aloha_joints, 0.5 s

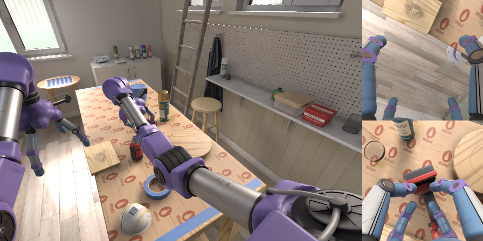R joints 61 0 52 20 -126 -113, 804 -373 1044, 16 -41 -90, -84 43 -35, 45, tips 0 -31 178, 34 0 179, 0 34 179, -33 0 179. L joints 75 -21 40 62 -157 151, 737 6 1139, 0 0 -100, -42 -91 0, 195, tips 0 110 179, 110 0 179, 0 -110 179, -110 0 179. Camera 90 -55 1551, 66 -52 -54, -62 -78 0
[1.312, -0.369, 0.701, 1.082, -2.741, 2.634, 1.00, 0.000, 0.110, 0.179, 0.110, 0.000, 0.179, 0.000, -0.110, 0.179, -0.110, 0.000, 0.179, 1.056, 0.008, 0.906, 0.350, -2.201, -1.970, 0.23, 0.000, -0.031, 0.178, 0.034, 0.000, 0.179, 0.000, 0.034, 0.179, -0.033, 0.000, 0.179]

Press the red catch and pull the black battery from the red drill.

[1.318, -0.369, 0.689, 1.070, -2.725, 2.621, 1.00, 0.000, 0.110, 0.179, 0.110, 0.000, 0.179, 0.000, -0.110, 0.179, -0.110, 0.000, 0.179, 1.057, 0.015, 0.869, 0.325, -2.147, -1.992, 0.26, 0.000, -0.036, 0.179, 0.034, 0.000, 0.179, 0.000, 0.034, 0.179, -0.033, 0.000, 0.179]
